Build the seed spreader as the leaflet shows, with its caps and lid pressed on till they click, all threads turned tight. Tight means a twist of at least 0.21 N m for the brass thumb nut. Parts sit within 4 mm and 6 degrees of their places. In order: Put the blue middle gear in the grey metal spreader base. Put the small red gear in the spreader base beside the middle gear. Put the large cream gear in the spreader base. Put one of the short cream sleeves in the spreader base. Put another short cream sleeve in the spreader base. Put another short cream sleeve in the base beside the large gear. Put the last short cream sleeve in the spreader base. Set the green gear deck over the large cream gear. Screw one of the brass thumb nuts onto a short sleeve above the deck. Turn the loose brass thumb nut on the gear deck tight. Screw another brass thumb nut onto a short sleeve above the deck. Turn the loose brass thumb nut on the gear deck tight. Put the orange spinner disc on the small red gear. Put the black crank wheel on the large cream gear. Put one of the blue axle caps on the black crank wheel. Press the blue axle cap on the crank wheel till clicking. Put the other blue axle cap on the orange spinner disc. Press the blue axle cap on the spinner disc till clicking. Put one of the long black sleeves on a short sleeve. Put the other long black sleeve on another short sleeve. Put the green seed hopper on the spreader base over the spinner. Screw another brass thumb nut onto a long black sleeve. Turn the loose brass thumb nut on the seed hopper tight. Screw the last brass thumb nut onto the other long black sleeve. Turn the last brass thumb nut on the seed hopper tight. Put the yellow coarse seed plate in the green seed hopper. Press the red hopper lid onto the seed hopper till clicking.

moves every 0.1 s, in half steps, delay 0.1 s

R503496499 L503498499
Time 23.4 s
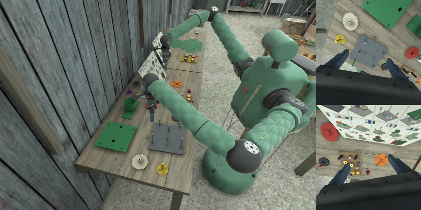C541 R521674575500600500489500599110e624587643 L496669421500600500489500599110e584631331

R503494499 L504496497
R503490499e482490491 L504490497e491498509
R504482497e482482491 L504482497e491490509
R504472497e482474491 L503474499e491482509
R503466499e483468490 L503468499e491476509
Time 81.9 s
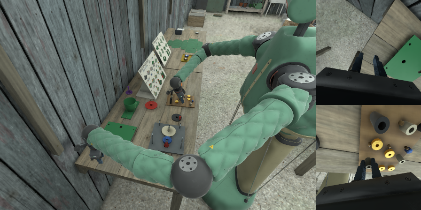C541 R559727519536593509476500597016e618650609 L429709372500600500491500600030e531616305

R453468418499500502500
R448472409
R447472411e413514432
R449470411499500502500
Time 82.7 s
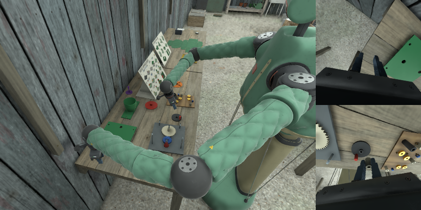C541 R538714484535593509476500597016e585651586 L429709372500600500491500600030e531616305

R449472411
R449472411e425478415
R449472411e421456415
R447468411e428464410
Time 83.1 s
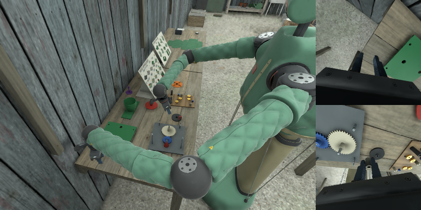C541 R526708464534594508476500597016e570648569 L429709372500600500491500600030e531616305

R449470411498500504500e441486405
R449470411e448492404
R449470411
R451470412501500503500
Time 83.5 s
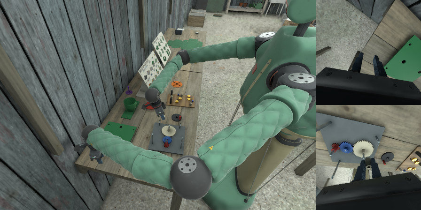C541 R514702445533594508476500597016e557642551 L429709372500600500491500600030e531616305

R451472412
R455474423
R460476430498500504500
R469486445e478488425
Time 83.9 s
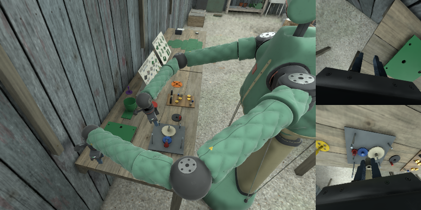C541 R503697426533594509476499597016e549639532 L429709372500600500491500600030e531616305

R480498464e486494442
R489506481e493504459
R499510493e498510472
R502508501e498506481
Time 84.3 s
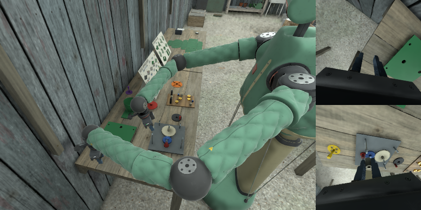C541 R498696417532595508476500597016e546638522 L429709372500600500491500600030e531616305

hold
hold
hold
R503508499
R503518499
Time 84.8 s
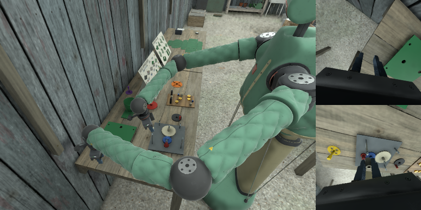C541 R498698417531595508476500597016e546638522 L429709372500600500491500600030e531616305

R502522501
R501518503
R502518501
R504516502
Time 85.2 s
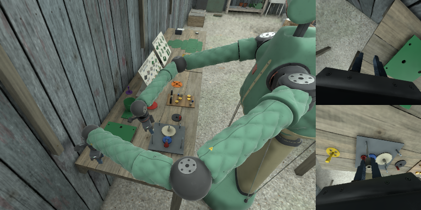C541 R497702417531595508476500597016e546640521 L429709372500600500491500600030e531616305

R504516502
R504516502
R504516500
R504512502
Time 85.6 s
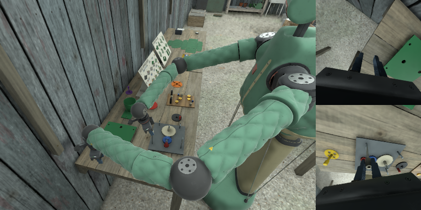C541 R497707417531595508476500597016e547643520 L429709372500600500491500600030e531616305

R504506502
hold
hold
hold
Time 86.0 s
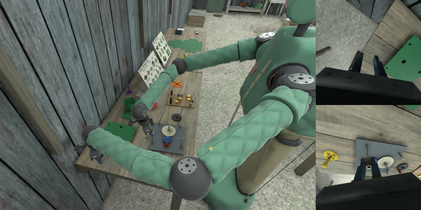C541 R497709417531595508476500597016e547644520 L429709372500600500491500600030e531616305

R504500502501500494500
R504506502503500490500
R502518501502500492500
R502528501
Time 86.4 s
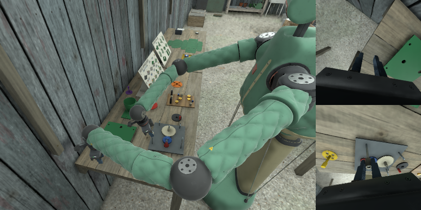C541 R497710417536593509476500597016e547644518 L429709372500600500491500600030e531616305

R504540502
R504544502e504518473
R502546501e503518470
R502546501e505520471
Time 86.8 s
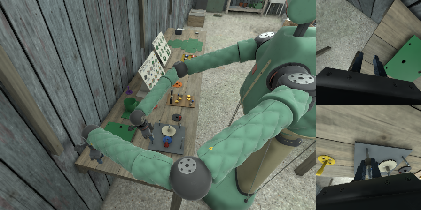C541 R497719417536593509476500597016e548648516 L429709372500600500491500600030e531616305

R504546502
R502538501
R502530501
R502520501
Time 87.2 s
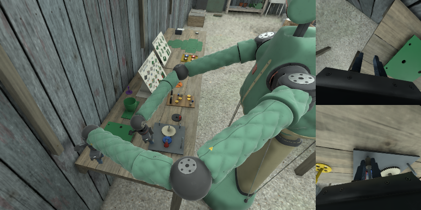C541 R497729417536593509476500597016e550652514 L429709372500600500491500600030e531616305

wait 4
R504498502500500500514
hold
hold
hold
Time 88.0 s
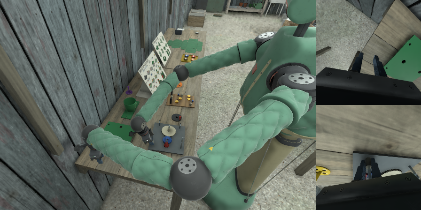C541 R497731417536593509476500597016e550653513 L429709372500600500491500600030e531616305

hold
hold
R502496501
hold
R502488501
